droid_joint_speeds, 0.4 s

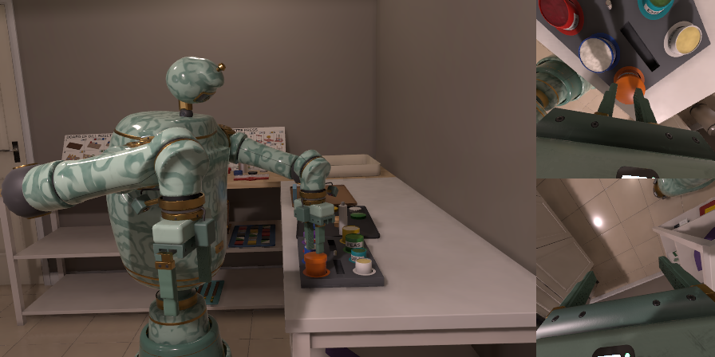R joints 97 98 -77 102 137 -125 48, 342 -564 192, 1 0 -100, -1 100 0, 110. L joints 79 0 -74 86 116 -131 -3, 447 -58 92, 1 1 -100, 76 -65 0, 30. Torso joints 308. Base. Camera 655 -1161 490, -28 94 -19, 96 28 -4

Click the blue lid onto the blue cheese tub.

[0.00, 0.00, -0.01, -0.01, -0.01, 0.02, -0.02, 0.00, -0.05, 0.64, 0.02, 0.70, 0.18, -0.05, 0.11, 0.31, 0.003, 0.000, 0.000, 0.000]
